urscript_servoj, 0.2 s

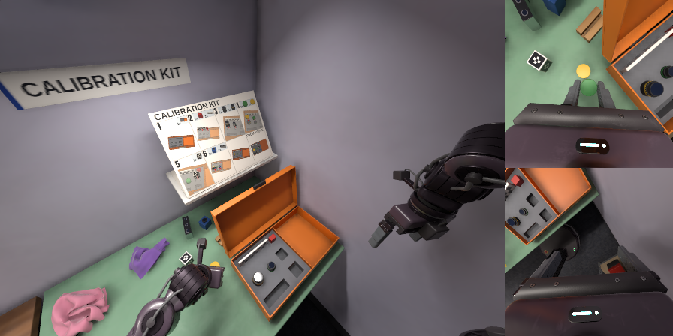R joints 23 124 -23 131 -71 26 122, 302 -413 323, 0 0 -100, 0 -100 0, 110. L joints -13 27 -33 126 -5 -74 34, 384 90 100, 45 -11 -89, -24 -97 0, 32. Torso joints 798. Base. Head -9 39. Camera 137 -15 740, 77 -12 -63, -15 -99 0
servoj([0.3953, 2.1712, -0.3953, 2.2884, -1.2367, 0.4504, 2.1281]) # right
rq_move(0) # right
servoj([-0.2353, 0.4799, -0.5717, 2.2015, -0.0928, -1.3000, 0.5995]) # left
rq_move(181) # left
set_torso([0.798])
set_base([0.000, 0.000, 0.0000])
set_head([-0.1496, 0.6796])

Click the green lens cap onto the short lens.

servoj([0.3925, 2.1700, -0.3945, 2.2856, -1.2366, 0.4497, 2.1267]) # right
servoj([-0.1486, 0.5039, -0.7213, 2.1941, -0.0573, -1.3276, 0.6246]) # left
rq_move(254) # left
set_base([0.000, 0.000, 0.0001])
